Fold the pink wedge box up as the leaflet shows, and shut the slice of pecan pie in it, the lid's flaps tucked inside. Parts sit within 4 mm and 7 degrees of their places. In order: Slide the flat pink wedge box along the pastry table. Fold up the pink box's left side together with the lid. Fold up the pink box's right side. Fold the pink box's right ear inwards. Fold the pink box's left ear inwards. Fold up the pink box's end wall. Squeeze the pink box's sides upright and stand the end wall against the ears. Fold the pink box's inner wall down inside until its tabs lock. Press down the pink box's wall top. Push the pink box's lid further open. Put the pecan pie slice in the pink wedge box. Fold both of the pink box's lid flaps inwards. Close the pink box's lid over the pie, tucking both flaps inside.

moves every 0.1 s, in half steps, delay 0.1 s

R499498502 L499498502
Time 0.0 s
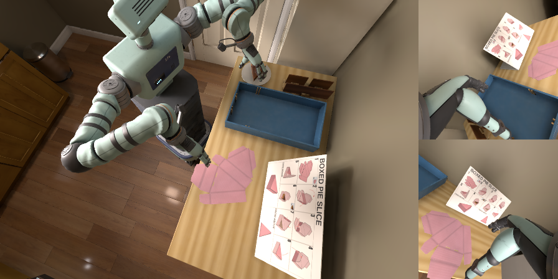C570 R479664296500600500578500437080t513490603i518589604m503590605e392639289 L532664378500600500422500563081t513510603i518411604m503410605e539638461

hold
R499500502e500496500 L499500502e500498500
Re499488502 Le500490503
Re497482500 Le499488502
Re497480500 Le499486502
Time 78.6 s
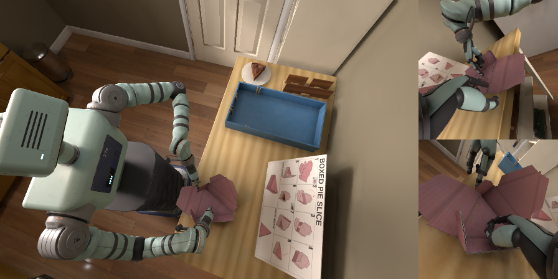C570 R482738240490599486556517581000t528566579i524593602m505534554e412724213 L468736286505600492452509587024t523470605i520409604m504457591e449698384

Lt494521496
Ri500499500 Lm500490499
hold
Ri500498501
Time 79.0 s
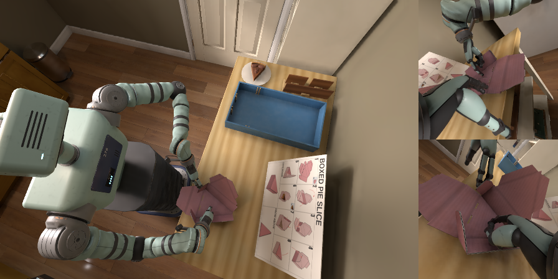C570 R482739240490599486556517581000t528566579i524593601m505534554e412724213 L468736286505600492452509587081t513509604i518411604m503413605e449698384

L497498500500502500500t500499501i500502501m500502500
R498506499 L490496497501506498500m500502500
R498510499 L482494494502510497500t500496501i500503501m500504500
L479494494502512494500t500493502m500500501
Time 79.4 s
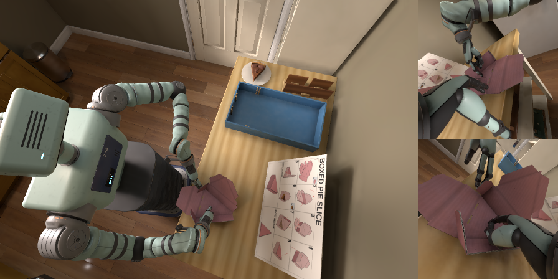C570 R482738240491599486556517581000t528566579i524592602m505534554e412724213 L468736286505600493454509588081t513510604i518412605m503412605e449698384

L479494494502512494500t500498500i500501500m500501500
L479492494502512497500t500497501i500504501
L482492494502512497500t500491502i500505502m500504500
Ri499498501 L482494494502512494500t500498500i500503500m500502500
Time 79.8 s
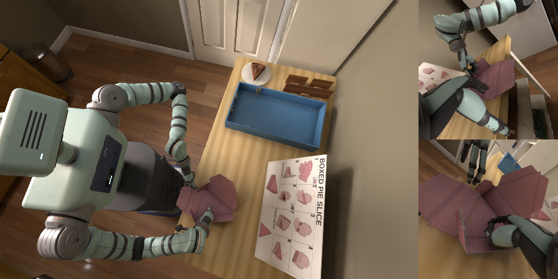C570 R482739240491599487556516581000t528566579i525593602m505534554e412724213 L463735285508599494462509592078t513505605i518415605m503414605e450697383

L479494494502510494500t500499499i500502499m500505500
L479494494502510497500i500505499m500504500
L482492494502512497500t500499499i500505499m500504500
L482492494504512495500t500497500i500501499m500505500
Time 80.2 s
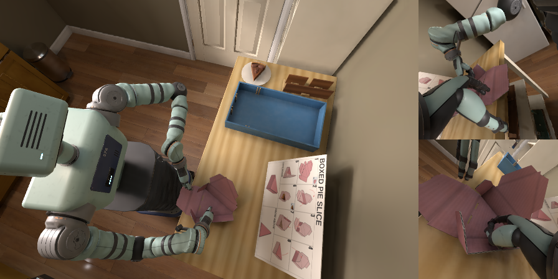C570 R482739240491599487556516581000t528566579i524592602m505534554e412724213 L458734283512599495471508595068t513501605i517422606m503419605e451697381

L479494494504512495500t500496500i500503500m500505500
Ri499498501 L479494494501512496500t500496500i500503500m500505500
L480492493501512496500t500496500i500504500m500505500
L482494494504510495500t500496500i500503500m500505500
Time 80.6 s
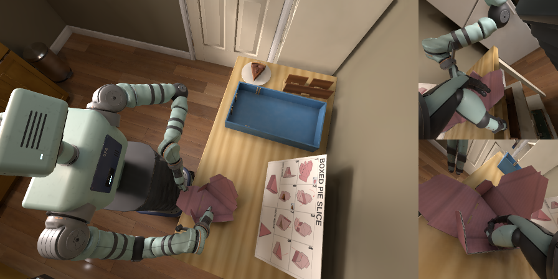C570 R482739240491599487556516581000t528566579i524592602m505534554e412724213 L455733282515599495480508598060t513498605i517425606m503424605e452697380

L482494494504510495500t500496500i500504500m500505500
L482492494501512496500t500496500i500504500m500505500
L480494493501514496500t500496500i500504500m500505500
L479498492503516492500t500496500i500504500m500505500
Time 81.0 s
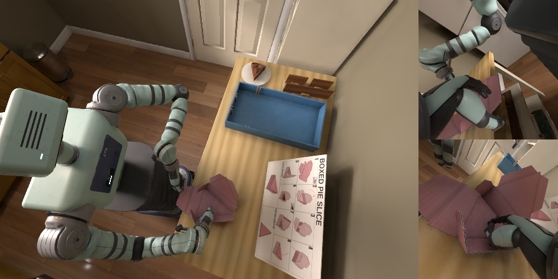C570 R482739240491599487556516581000t528566579i524592602m505534554e412724213 L451732281518598495488507599051t513493605i517430606m504430606e453697378

L477502490503520490500t500496500i500505500m500505500
Ri499498501 L478508486500526487500t500496500i500505500
L482514484498530483500t500496500
L485518484498530483500t500499500i500501500
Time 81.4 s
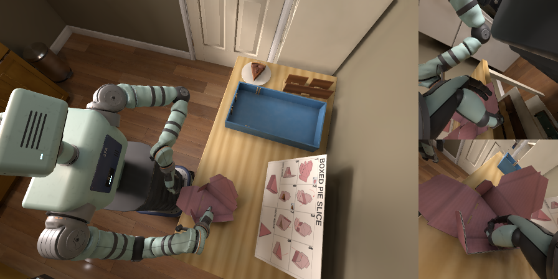C570 R482739240491599487556516581000t528566579i524592602m505534554e412724213 L446733278526596492508506600040t513488605i517436606m504436605e454697375

L488522483498530483500t500494499i500505499m500502499
L489524482496530482500t500498500i501500500m500500499
L492530484496526485500m500499500
L497538488499516492500i500498500m500499500
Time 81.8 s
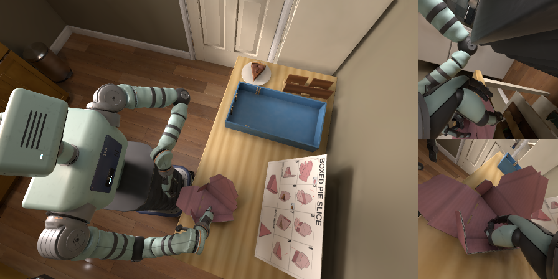C570 R482739240491599487556516581000t528566579i524592602m505534554e412724213 L444739274536592483531505595034t513484604i518438605m504437605e454699373

L503538490500506497500
L513518492
L522492494
L519472494
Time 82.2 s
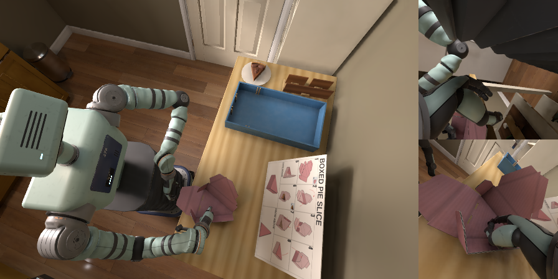C570 R482739240491599487556516581000t528566579i524592602m505534554e412724213 L445745272538591481535505593036t513485605i518437605m504437605e454700372

L514460495
L518452496m500500501
L525448494
L536448489m499500501
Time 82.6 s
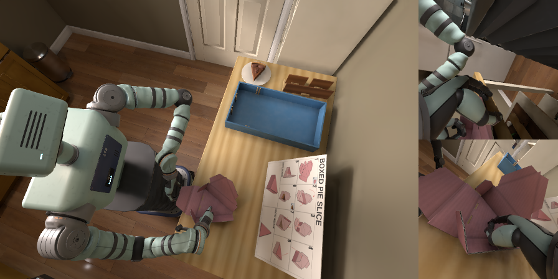C570 R482739240491599487556516581000t528566579i524592602m505534554e412724213 L449737270538591481535505593036t513485605i518437605m504437605e458694371

L546452485
L555460484502500501500
L559470482502500507500
L562482481505500514500m499500500
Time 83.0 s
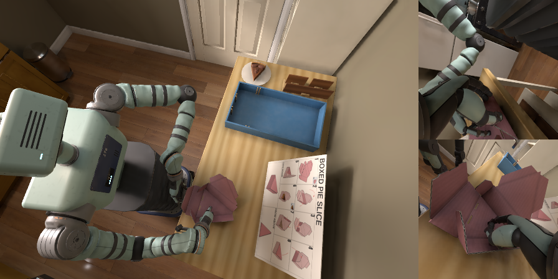C570 R482739240491599487556516581000t528566579i524592602m505534554e412724213 L458727268537591481536505593036t513485605i518437605m504437606e465684368

L560492483505498516500
L551500486506498515500m499500499
L538504489505500514500
Ri499497501 L522502494m500501500
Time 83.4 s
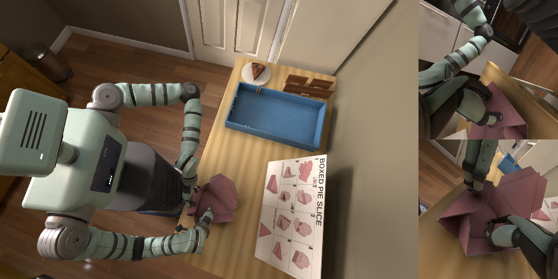C570 R482739240491599487556516581000t528566579i524592602m505534554e412724213 L471726263526596486535505594036t513485605i518437605m503436605e470673362

Lm501500500
Lt499500500
hold
L490502503500500497500t499500500
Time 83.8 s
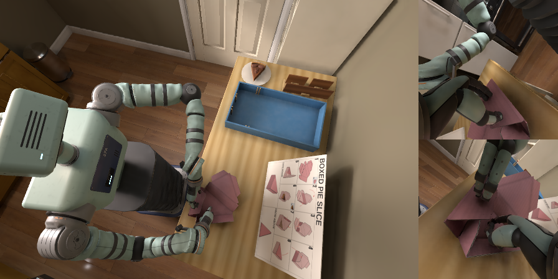C570 R482739240491599487556516581000t528566579i524592602m505534554e412724213 L473726263524596486535505594035t513485605i518437605m503437605e470673362

L469500512497498490500
L450502517494498485500t499500500
L438512519495500486500t499500500
L438526519496500489500
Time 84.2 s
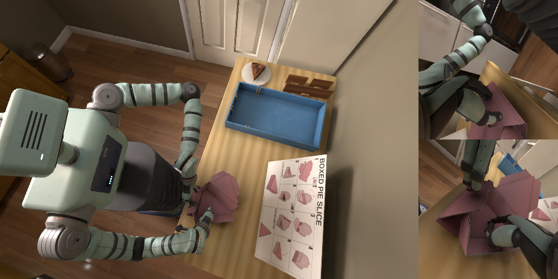C570 R482739240491599487556516581000t528566579i524592602m505534554e412724213 L467726265530594484534505594035t513484605i518437605m504437605e469676365

L445540516496500489500
L459546512496500489500
L484546505497500490500
L503540500498500493500t501500500
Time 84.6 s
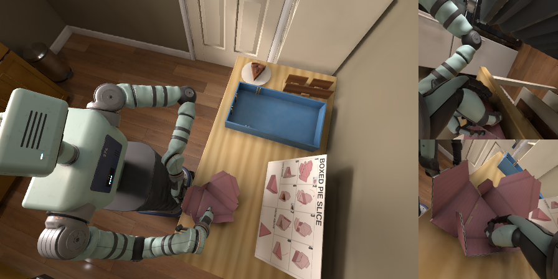C570 R482739240491599487556516581000t528566579i524592602m505534554e412724213 L456734268538590481534505594035t512484605i518437605m504437605e462688369

L506522499
L503506500
hold
hold
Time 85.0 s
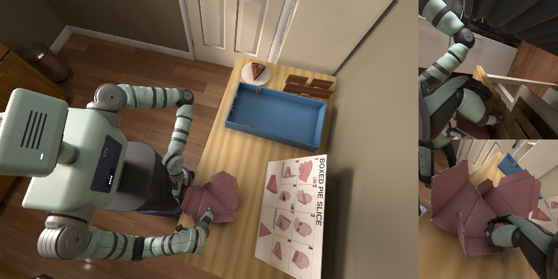C570 R482739240491599487556516581000t528566579i524592602m505534554e412724213 L456740268541589480534505594035t513484605i518437605m504437605e460693369

L512494494502500504500
L523492490502500507500
L526490489
L523488492500500503500
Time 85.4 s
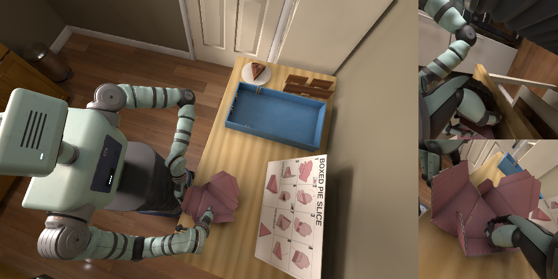C570 R482739240491599487556516581000t528566579i524592602m505534554e412724213 L460739266538590481534505594035t513484605i518437605m504437605e462689367

L525480494502500504500
L529474492502500507500
L532474491504500511500
L534478491505500514500
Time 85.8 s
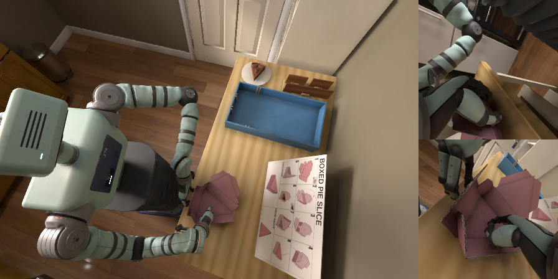C570 R482739240491599487556516581000t528566579i524592602m505534554e412724213 L465735265535592482535505594035t513484605i518437605m504437605e466684365

L533486490505500514500m499500501
L529490492504500511500
L516494495
hold
